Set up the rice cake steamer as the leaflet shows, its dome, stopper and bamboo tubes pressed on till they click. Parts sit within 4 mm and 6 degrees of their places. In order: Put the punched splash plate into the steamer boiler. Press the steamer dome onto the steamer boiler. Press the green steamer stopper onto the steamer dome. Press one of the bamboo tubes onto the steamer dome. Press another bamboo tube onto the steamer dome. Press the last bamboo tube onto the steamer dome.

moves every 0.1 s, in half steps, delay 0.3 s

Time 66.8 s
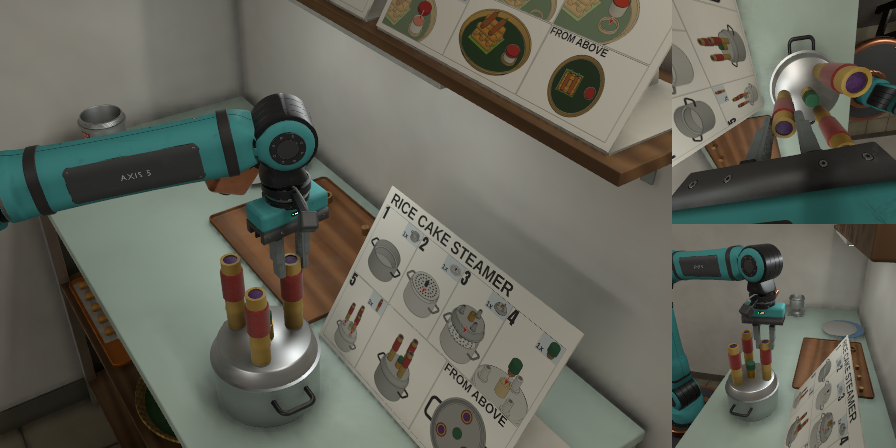C536 R481682475500600500419500442039

R497474500
R496450499
R485428497
R469418492
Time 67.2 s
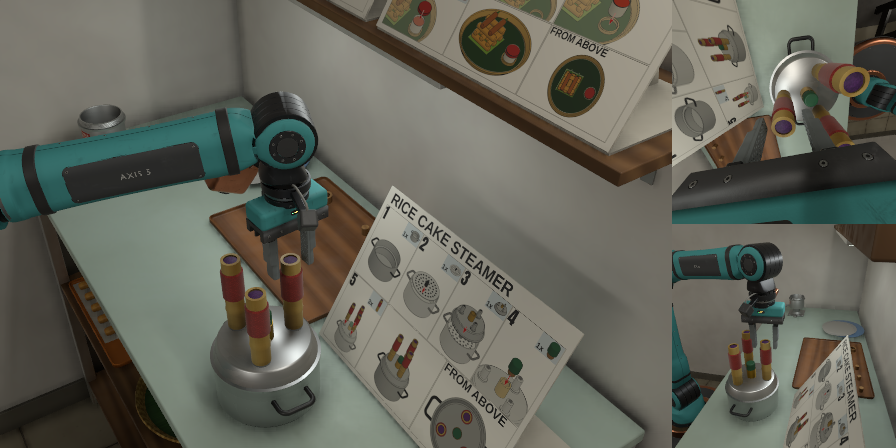C536 R481682475500600500419500442050

R435426485
R403440477
R386458474
R388468473
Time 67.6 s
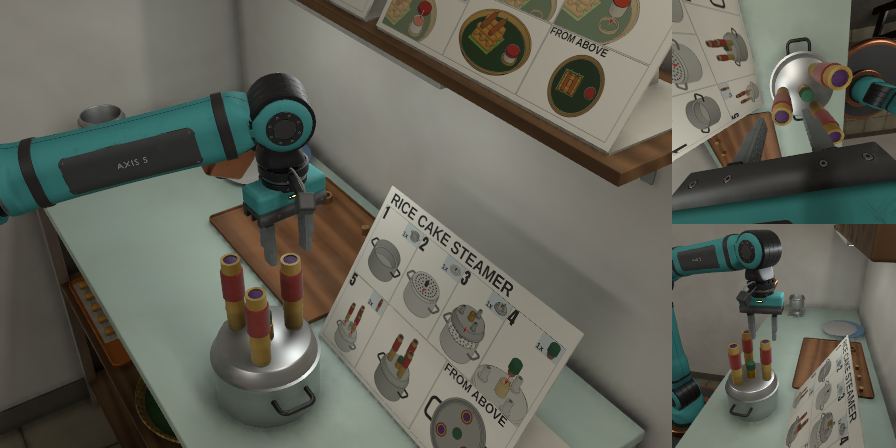C536 R480673475500600500419500441050

R409478479
R433484484
R458490490
hold
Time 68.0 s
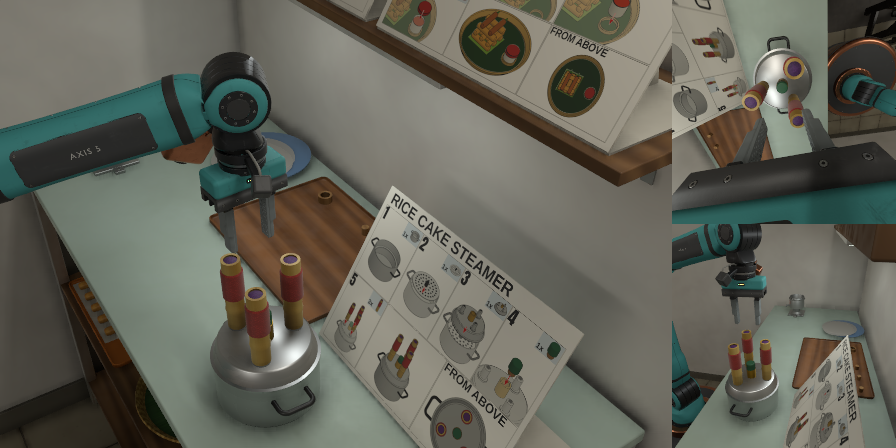C536 R465666471500600500419500441050

hold
R496498499
hold
hold
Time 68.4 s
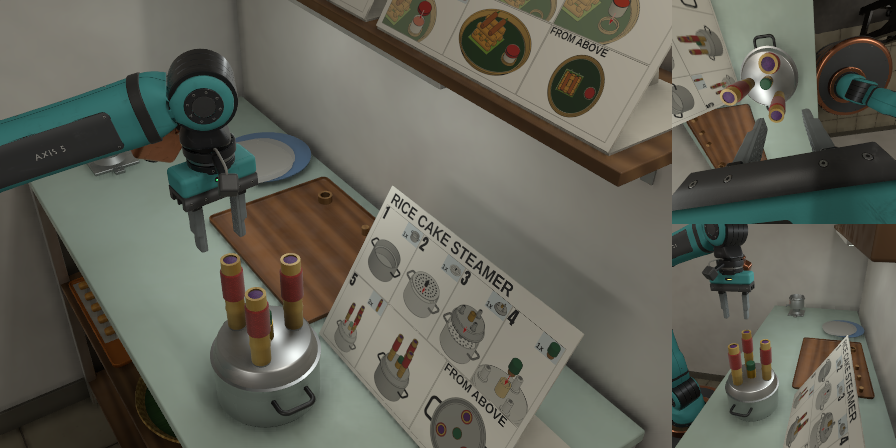C536 R457664469500600500419500441050

hold
hold
hold
hold
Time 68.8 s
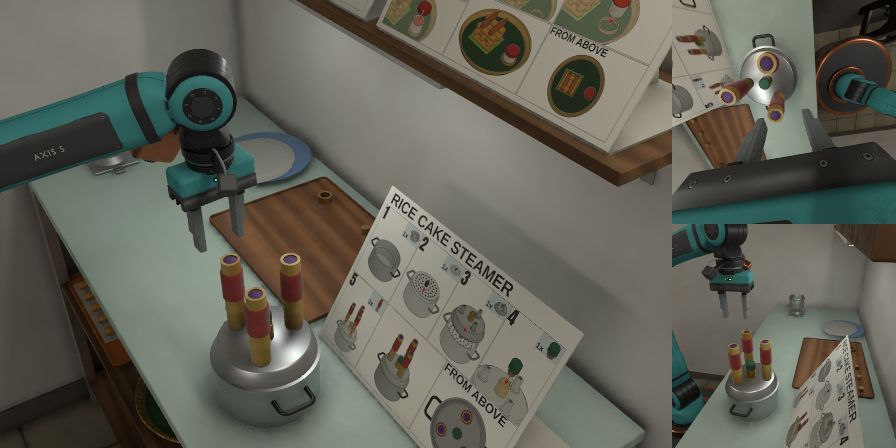C536 R457664469500600500419500442050

hold
hold
hold
hold
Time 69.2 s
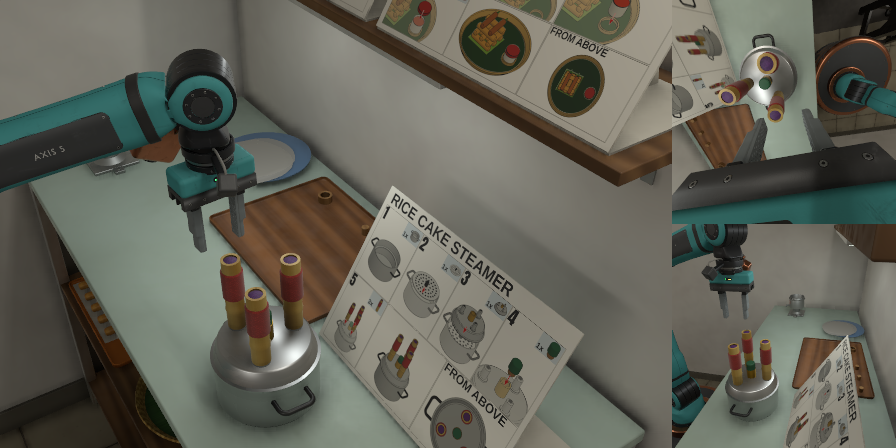C536 R457664469500600500419500442050

done
